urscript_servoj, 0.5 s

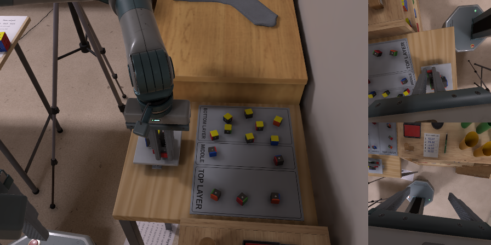R joints 100 36 -78 131 -72 98 -83, 422 -131 1196, 0 0 -100, 0 -100 0, 128. L joints 59 51 -75 121 -112 91 161, 489 257 918, 0 0 -100, -100 -8 0, 17. Torso joints 815. Base. Camera 648 -197 1603, -14 62 -77, 98 17 -5
servoj([1.7493, 0.6281, -1.3657, 2.2898, -1.2571, 1.7054, -1.4433]) # right
rq_move(0) # right
servoj([1.0256, 0.8948, -1.3151, 2.1075, -1.9505, 1.5845, 2.8162]) # left
rq_move(221) # left
set_torso([0.815])
set_base([0.000, 0.000, 0.0000])

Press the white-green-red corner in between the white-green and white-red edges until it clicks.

servoj([1.0096, 0.9007, -1.3211, 2.1084, -1.9679, 1.5700, 2.8133]) # left
rq_move(236) # left
set_base([0.000, 0.000, -0.0001])
